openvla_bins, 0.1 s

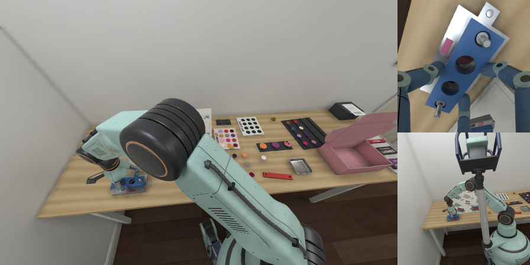R -327 217 613, 0 65 76, -9 -76 65, 53, tips 0 -36 147, 29 17 146, -29 18 146. Base. Camera 659, 0 -64 -77

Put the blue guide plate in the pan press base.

128 130 130 128 128 128 69 128 128 128 128 128 128 128 128 128 128 128 128
